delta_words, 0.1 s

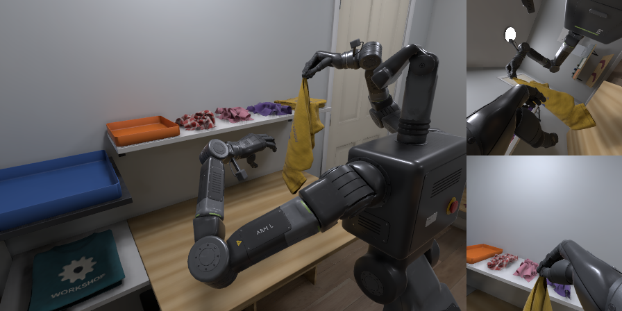R 276 71 1044, -75 65 14, -40 -61 69, 0, tips 13 46 124, 22 47 125, 4 53 128, -12 47 122, -28 49 110. L 93 328 850, 39 65 65, -75 63 -19, 70, tips 15 -5 124, 21 -89 126, 4 -90 125, -12 -90 122, -27 -90 109. Base. Camera 1493, -2 35 94, 100 5 0

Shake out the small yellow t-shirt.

R away 5 tipnear 4 cw 5 tipleft 1t508540477i496479488m500482490r500500500l500501500 L right 11 up 7 away 2 tipaway 3 cw 3 tipleft 3 open 1t500500500i500500500m500500500r500500500l500498500 B500500500
